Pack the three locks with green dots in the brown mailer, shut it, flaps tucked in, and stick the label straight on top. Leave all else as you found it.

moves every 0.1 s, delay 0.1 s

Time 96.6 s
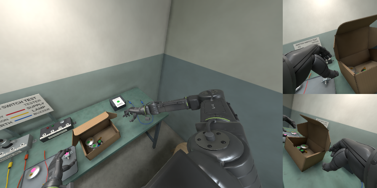C539 R475635349445581481420455539063t513501606i516580607m503573606r490563602l478551590e579574328 L407640294504569573556559442048t512491605i518430605m503430605r489430602l477429592e461630188

Rt499489498r500521502l498535497
Rm500505499r500509499l501514495
Rr500504499l501506497
R499499499t500505501i500498501m500499500r500502499l500501499 Lt500502500i500498500m500498500r500498500l500498500
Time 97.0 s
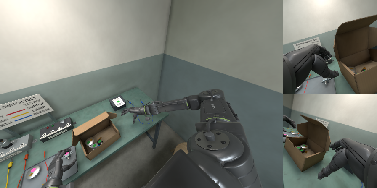C539 R475635349445581481420455539081t512490603i517588605m503589605r489589603l477586587e579574328 L407640294504569573556559442048t512491605i518430605m503430605r489430602l477429592e461630188

R494499505500499500500t500511501i500493501m500493500r500494499l500496502 L497500501500502500500
R488498512499498500500t500515501i500488501m500488500r500489500l500493504 L492501504500506499500
R482498518497497500500t500512500i500489500m500488500r500489500 L485502509501511499500
R478497521497496499500t500504500i500492499m500490500r500490500l501493503 L478502512501516498500
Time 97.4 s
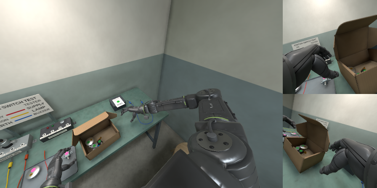C539 R472634353445581478419455538060t512504605i517576606m503578605r489579602l476580590e574573331 L405640296509569572553558438052t512493605i518428605m503428605r489428602l477426592e453631188

R476497521496496499500t500503500i500498500m500495500r500496500 L475501514501518497500e434494505
R475496520496496499500t500503500i500501500m500499500r500496500l500496501 L476499516500519497500e441491515
R474496518495496500500t500509500i500498500m500499500 L479496518499519496500
R473495516494495500500t500500499i500501500 L480493521498519496500
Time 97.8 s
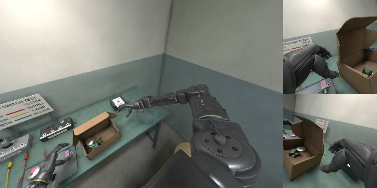C539 R464633360447580471417458536051t512509605i517573606m503573605r489573602l477574592e563572336 L398640302527568568540557428052t512493605i518428605m503428605r489428602l477427592e432628192

R471495513493494499500t500498500i500498500 L482490522496517494500
R470495511492494499500m500499500 L485489523493516493500
R469495508492494498500 L492487522490513492500
R469496505492493498500 L499484521487510492500
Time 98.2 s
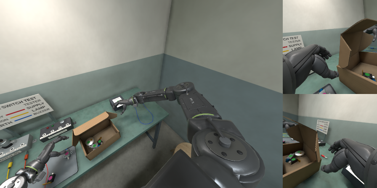C539 R453632364451577459414462534052t512507605i517571606m503572605r489572602l477574592e549572340 L394637310546569556529548417052t512493605i518428605m503428605r489428602l477427592e418622203

R470495502492493498500 L506484518487507493500
R472496499493493498500 L508486514489505495500
R480496498496495499500 L507490508493503497500
R490498498
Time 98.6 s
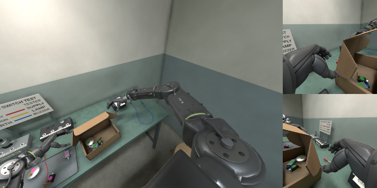C539 R444631364456574449410467529052t512507605i517571606m503572605r489572602l477574592e534573340 L396633315554572543525534409052t512493605i518428605m503428605r489428602l477427592e411618210

L502498500499500499500
R501499499500500500500 L502499499
hold
hold
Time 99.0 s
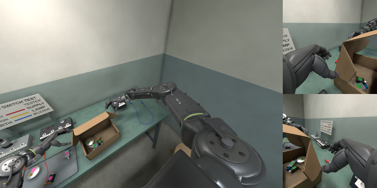C539 R443631365457574448410467528052t512507605i517571606m503572605r489572602l477574592e533573340 L396632315555572542526533409052t512493605i518428605m503428605r489428602l477427592e411617210

L500499499
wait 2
L500498498
hold
R501499499
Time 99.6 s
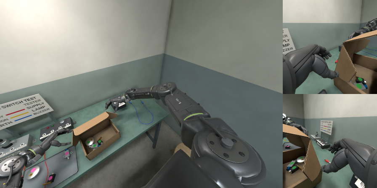C539 R443631365457574448410467529052t512507605i517571606m503572605r489572602l477574592e533573340 L396632315555572542526533409052t512493605i518428605m503428605r489428602l477427592e411617210

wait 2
R502500492 L507500501
R502502485 L513501502
R503503481500501501500 L517502503501500501500
R503504481500502501500 L516501502501499500500
